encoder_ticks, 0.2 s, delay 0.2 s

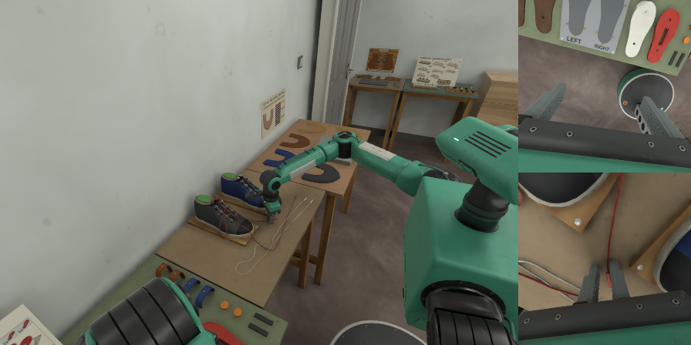R joints 90 38 -101 92 90 -78 10, 632 -202 12, 0 1 -100, 68 -73 -1, 16. L joints 165 71 -139 95 112 -112 19, 456 533 367, 0 0 -100, 0 -100 0, 110. Torso joints 537. Base. Camera 314 599 817, 35 -76 -54, -91 -41 -2
3074,2485,896,3090,3072,1155,2164,16,3924,2851,465,3126,3326,777,2259,110,537,0,0,2048

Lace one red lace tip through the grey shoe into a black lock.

3074,2487,896,3094,3067,1158,2167,0,3924,2851,465,3126,3327,777,2259,110,537,0,0,2048
